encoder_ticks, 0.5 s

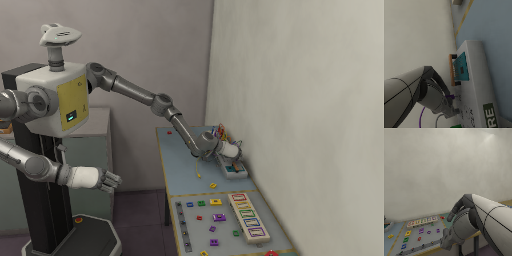R joints 26 115 -51 113 -118 -15 -99, 537 -419 281, 43 60 -67, 90 -22 38, 8, tips 17 33 122, 19 68 124, 7 46 80, -11 44 71. L joints 63 29 -83 53 7 -57 44, 881 280 58, 30 74 -60, -95 31 -8, 0, tips 18 -39 121, 19 -60 123, 7 -49 68, -11 -47 60. Torso joints 747. Base. Camera 967 -1196 901, -21 88 -42, 97 25 5
2347,3353,1473,3335,705,1877,922,8,17,33,122,19,68,124,7,46,80,-11,44,71,2763,2377,1107,2646,2122,1403,2546,0,18,-39,121,19,-60,123,7,-49,68,-11,-47,60,747,0,0,2048

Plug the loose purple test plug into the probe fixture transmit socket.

2348,3350,1476,3334,701,1881,926,8,17,33,123,19,68,124,7,47,80,-11,44,71,2747,2361,1103,2604,2082,1435,2591,0,20,-60,111,23,-40,110,7,-49,68,-11,-47,61,747,0,0,2048
